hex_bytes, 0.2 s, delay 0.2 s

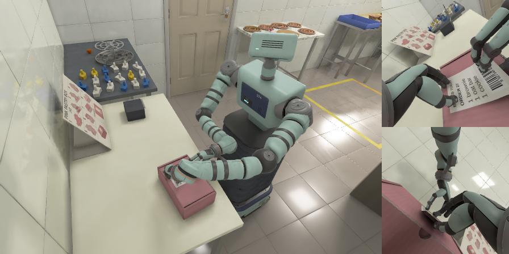R 41 759 578, -66 66 -37, -58 -75 -30, 21, tips 13 20 104, 18 53 105, 3 53 105. L -39 774 530, 7 99 9, 76 1 -64, 29, tips 14 -18 104, 18 -61 105, 4 -59 105. Base. Camera 871, 3 67 74, 100 -5 0

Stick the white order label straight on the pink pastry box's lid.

7FF7FA7F5800800800C7C7FF8418008008008008008008008008008008008008009948008008008008008007F77F17FF800800800
